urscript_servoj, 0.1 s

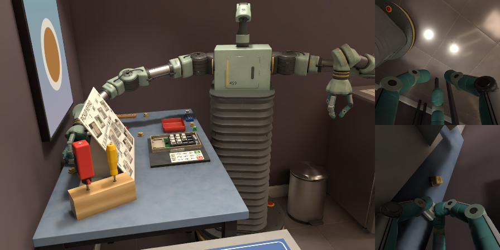R joints 76 68 -107 42 -8 39 142, 615 -670 893, 87 11 -48, 34 -84 42, 7, tips 0 -17 146, 2 1 139, -12 10 145. L joints 79 78 -60 127 -131 135 80, 342 382 999, 0 0 -100, 17 99 0, 25, tips 0 20 147, 18 -10 147, -18 -10 147. Torso joints 334. Base. Camera 1679 -31 1446, -92 -15 -35, -14 99 -4
servoj([1.3285, 1.1913, -1.8659, 0.7364, -0.1321, 0.6761, 2.4774]) # right
rq_move(242) # right
set_thumb([0.000, -0.017, 0.146]) # right
set_index([0.002, 0.001, 0.139]) # right
set_middle([-0.012, 0.010, 0.145]) # right
servoj([1.3763, 1.3542, -1.0538, 2.2134, -2.2800, 2.3511, 1.3963]) # left
rq_move(210) # left
set_thumb([0.000, 0.020, 0.147]) # left
set_index([0.018, -0.010, 0.147]) # left
set_middle([-0.018, -0.010, 0.147]) # left
set_torso([0.334])
set_base([0.000, 0.000, 0.0000])

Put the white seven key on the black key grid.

servoj([1.2978, 1.2374, -1.8213, 0.7860, -0.0603, 0.6731, 2.4918]) # right
rq_move(255) # right
set_thumb([0.000, -0.003, 0.139]) # right
set_index([0.000, 0.000, 0.137]) # right
set_middle([-0.001, -0.007, 0.135]) # right
set_thumb([0.000, 0.021, 0.147]) # left
set_middle([-0.017, -0.010, 0.147]) # left
set_base([0.000, 0.000, 0.0002])
